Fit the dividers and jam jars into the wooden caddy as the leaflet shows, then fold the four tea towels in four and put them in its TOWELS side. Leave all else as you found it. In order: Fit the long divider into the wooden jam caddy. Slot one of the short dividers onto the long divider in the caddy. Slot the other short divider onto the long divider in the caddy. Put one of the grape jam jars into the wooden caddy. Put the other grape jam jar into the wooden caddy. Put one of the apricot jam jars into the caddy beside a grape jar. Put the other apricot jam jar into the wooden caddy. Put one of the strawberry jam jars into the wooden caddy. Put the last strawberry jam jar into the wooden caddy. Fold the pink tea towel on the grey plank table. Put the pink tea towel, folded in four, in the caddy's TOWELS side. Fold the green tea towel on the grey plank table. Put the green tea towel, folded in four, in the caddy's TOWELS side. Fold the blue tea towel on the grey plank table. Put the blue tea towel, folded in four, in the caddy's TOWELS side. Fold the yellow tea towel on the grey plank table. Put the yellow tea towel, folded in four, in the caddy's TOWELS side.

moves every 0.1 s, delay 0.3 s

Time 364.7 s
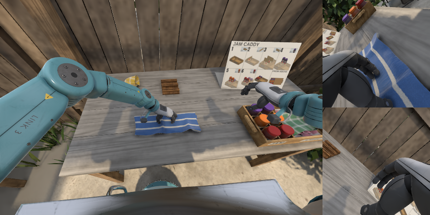C553 R590594327497594534492466594051t515514625i521580625m504579625e633521238 L506646331501600500400501492056t515487625i521418626m504414625e444548299

Lt501494500i500504500m500505500
Lt501494500i500504500m500504500
Lt501494499i500504500m500504500
Lt501495499i500504500m500504500
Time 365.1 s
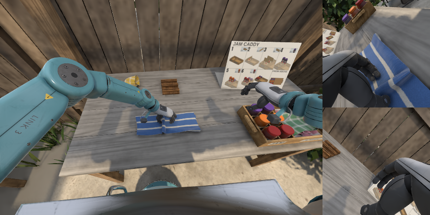C553 R590594327497594534492466594051t515514625i521580625m504579625e633521238 L506646331501600500400501492043t515481624i521424625m504422624e444548299

Lt500495499i500504499m500504500
hold
Lt500496500i500504500m500503500
hold
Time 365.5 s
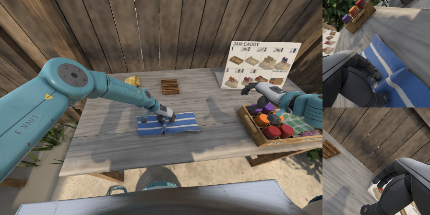C553 R590594327497594534492466594051t515514625i521580625m504579625e633521238 L506646331501600500400501492033t515476623i521428625m504427625e444548299

Lm500502500
Lt500497500i500503500m500503500
Lt500497500
Lt500496499i500503499m500503500
